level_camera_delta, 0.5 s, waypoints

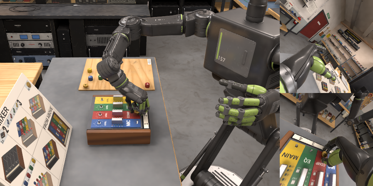R 3 688 906, 1 100 1, 99 -1 -15, 21, tips 16 26 125, 24 63 126, 6 61 126, -9 40 66, -22 39 60. L 201 364 555, -96 -9 28, 26 13 96, 96, tips 15 12 123, 21 -106 124, 4 -106 125, -13 -107 122, -28 -104 102. Base. Camera 782, 1 55 83, 100 -2 0

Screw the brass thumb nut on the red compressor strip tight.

R500500502501614501482t500517496i498492497m500492497r500500497l501500498 L500499503500500500500 B500500500
